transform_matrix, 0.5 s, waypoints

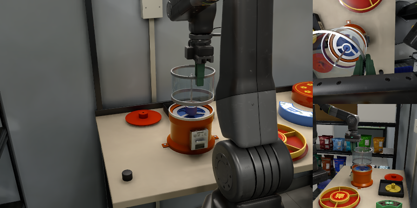R 256 -367 1056, 0 1 -100, -53 85 1, 4. Camera 35 536 1364, 35 -86 -38, -93 -37 -3
matrix: -0.845 -0.535 -0.004 0.256 -0.535 0.845 0.006 -0.367 0.000 0.007 -1.000 1.056; gripper: 0.004

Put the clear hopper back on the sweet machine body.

matrix: -0.831 -0.557 -0.002 0.256 -0.557 0.831 -0.004 -0.366 0.004 -0.002 -1.000 1.022; gripper: 0.000
